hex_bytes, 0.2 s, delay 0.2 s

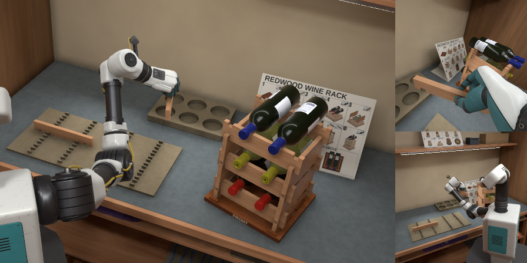R 4 955 1453, 22 88 42, 97 -21 -7, 2, tips 15 35 124, 16 60 125, 7 44 66, -10 40 59, -20 39 55. Base. Camera 1262, 6 61 79, 100 -10 0

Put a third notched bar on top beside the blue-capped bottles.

7D1A557A677B7B9926FFF800800800800800800800800800800800800800800800800800800
